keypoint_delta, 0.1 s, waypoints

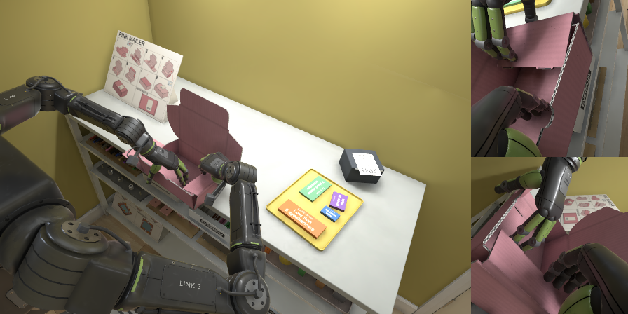R -31 676 646, 3 91 42, -74 -26 62, 51, tips 15 13 124, 21 79 126, 4 79 125, -12 80 122, -27 81 109. L -187 723 659, -8 100 -3, -99 -8 -12, 96, tips 15 12 123, 21 -104 125, 4 -105 126, -13 -107 122, -28 -103 103. Base. Camera 1565, 4 67 74, 100 -7 0

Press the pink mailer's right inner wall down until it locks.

R502500500496499504502501498t500502501i500500500m500500500r500500500l500501500 L503514503493492497483503495t501500500i500498499m500489499l499500499 B500500500
